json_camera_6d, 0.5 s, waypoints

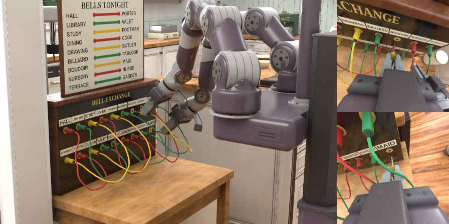R -10 71 2023, -65 61 46, 55 -4 83, 13. L -80 -6 1899, -57 60 56, 55 -23 80, 13. Base. Camera 646, 1 -97 -22
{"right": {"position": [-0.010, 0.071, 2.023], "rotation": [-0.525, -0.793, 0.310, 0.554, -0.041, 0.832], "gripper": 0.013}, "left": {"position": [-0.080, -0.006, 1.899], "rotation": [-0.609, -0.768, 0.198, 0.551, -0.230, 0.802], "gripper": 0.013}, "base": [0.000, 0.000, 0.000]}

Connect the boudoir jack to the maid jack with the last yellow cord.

{"right": {"position": [-0.045, 0.066, 2.043], "rotation": [-0.560, -0.758, 0.335, 0.554, -0.042, 0.831], "gripper": 0.000}, "left": {"position": [-0.105, -0.012, 1.923], "rotation": [-0.610, -0.766, 0.200, 0.549, -0.228, 0.804], "gripper": 0.000}, "base": [0.000, 0.000, 0.000]}
